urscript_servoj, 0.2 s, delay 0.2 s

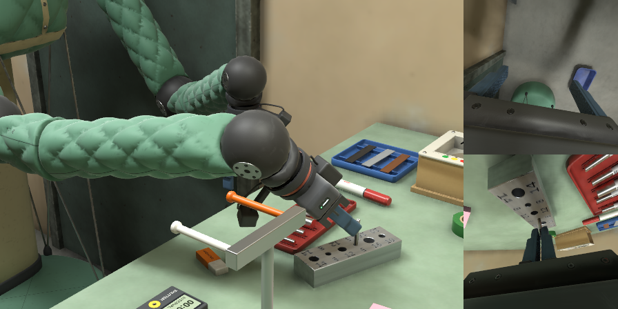R joints 53 15 -21 54 -119 72 128, 1092 -199 887, 38 59 -71, -84 54 0, 5. L joints 26 11 -30 100 24 -115 35, 727 74 770, 0 0 -100, 0 -100 0, 110. Torso joints 718. Camera 1438 -976 1355, -53 75 -39, 82 57 -1
servoj([0.9172, 0.2650, -0.3733, 0.9437, -2.0838, 1.2553, 2.2415]) # right
rq_move(244) # right
servoj([0.4457, 0.1985, -0.5278, 1.7475, 0.4178, -2.0134, 0.6136]) # left
rq_move(0) # left
set_torso([0.718])

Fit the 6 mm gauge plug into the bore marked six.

servoj([0.9113, 0.2642, -0.3741, 0.9365, -2.0820, 1.2456, 2.2320]) # right
rq_move(255) # right
